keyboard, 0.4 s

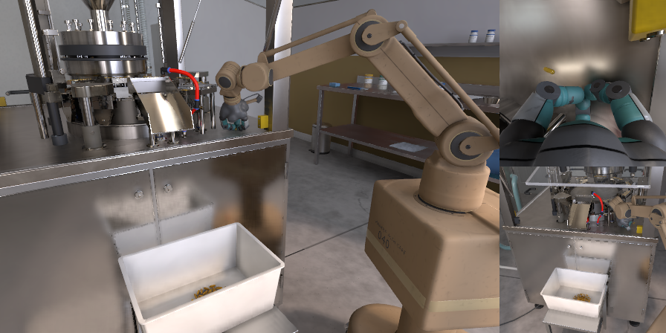R -49 261 1161, 8 87 49, -14 50 -86, 4, tips 0 -9 107, 12 7 111, -12 7 111. Camera 1236, 0 34 94, 100 0 0

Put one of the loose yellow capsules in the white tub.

> a1 r20 s6 x3
